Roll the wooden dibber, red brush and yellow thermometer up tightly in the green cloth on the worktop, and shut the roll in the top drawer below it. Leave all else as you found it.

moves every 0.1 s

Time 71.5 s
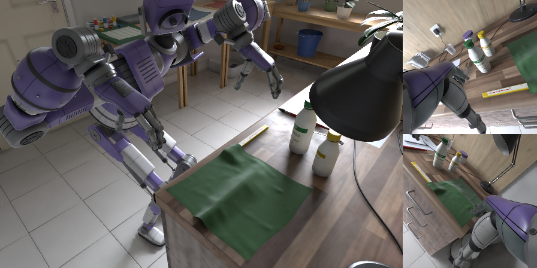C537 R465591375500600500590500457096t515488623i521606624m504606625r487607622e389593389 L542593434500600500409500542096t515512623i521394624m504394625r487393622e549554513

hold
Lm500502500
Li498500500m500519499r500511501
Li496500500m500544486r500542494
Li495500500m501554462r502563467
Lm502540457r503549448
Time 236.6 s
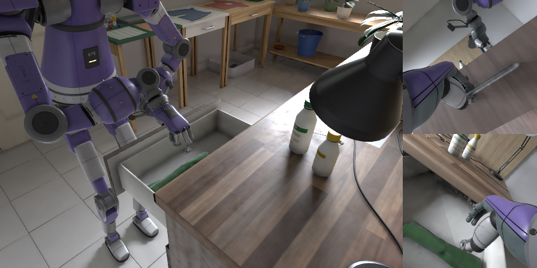C537 R484629416507600494572491431042t515518624i523575626m506576625r490540566e402596393 L474653466559558443458582540000t515458623i524448625m507450623r490457556e474595541

R487452479503500504500e501485480
R481455474504500505500e496484477
R478459474504500505500 Lt504475488i496514493m498506496
R485475483503500503500
R494490493
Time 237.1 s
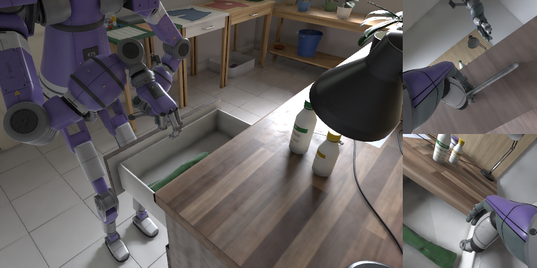C537 R476609406501600500572499431042t515518624i523575626m506576625r490540566e400589383 L473654466558558443458582540000t514458623i520448625m505450623r490457556e474595541

Li500513495m500507496
hold
L500498501t504477490
R500500500 L503498497
L507499493
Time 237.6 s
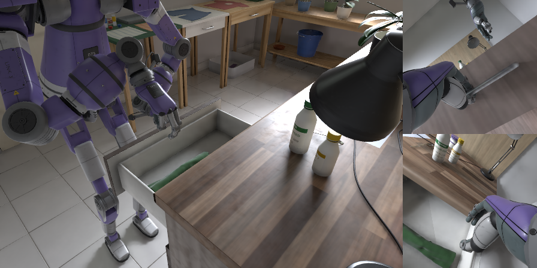C537 R476608405500600500572500431042t515518624i523575626m506576625r490540566e400589383 L474654465558558443458582540000t515458623i522449625m505451622r490457556e474595541

L513499487
L519499482t504476489i498512495m500506497
L525498477
L528498474
L530498472
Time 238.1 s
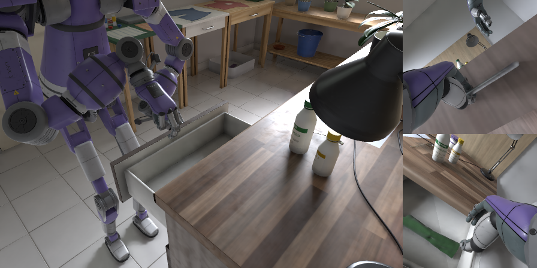C537 R476608405500600500572500431042t515518624i523575626m506576625r490540566e400589383 L483654456558558443458582540000t515458623i521450625m505453622r490457556e478595537

L531498471t504475488i499512494
L530498472
L530498472
L529497472
L529497472
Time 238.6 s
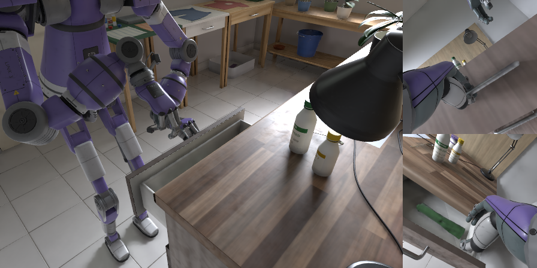C537 R476608405500600500572500431042t515518624i523575626m506576625r490540566e400589383 L498654442559558443458582540000t515458623i523451624m505453622r490457556e483596530

L530497472i497510495
L529497473
L528497473
L528497474i498511495
L523497479
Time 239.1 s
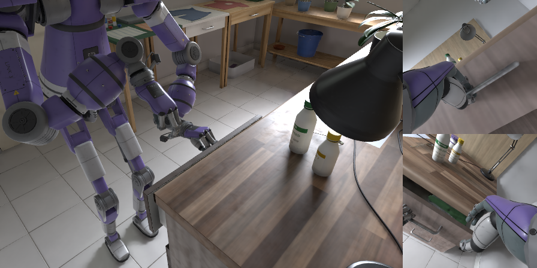C537 R476608405500600500572500431042t515518624i523575626m506576625r490540566e400589383 L512654428559557443459582540000t515458623i523451624m505453622r490457556e486597521

L518497484
L512498488
L511498490
L509497491
L507497493
